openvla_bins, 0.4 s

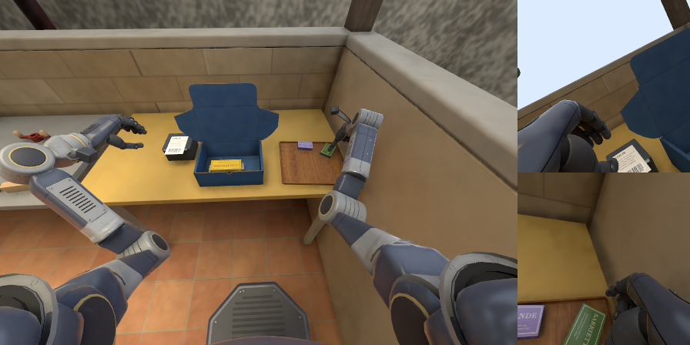R 342 -138 780, -23 50 83, 55 -64 54, 64, tips 15 -7 124, 15 101 125, 6 43 74, -10 41 66, -21 39 59. L -373 -109 542, 29 10 95, -8 99 -8, 27, tips 15 -26 125, 21 -67 126, 4 -68 125, -12 -68 122, -28 -70 109. Base. Head -2 50. Camera 582, 0 -64 -77

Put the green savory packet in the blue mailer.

124 132 135 128 128 128 169 128 129 128 128 127 128 128 128 128 128 128 128 128 128 128 128 128 128 128 128 128 71 128 128 128 128 128 128 128 128 128 128 128 128 128 128 128 128 128 128 128 128
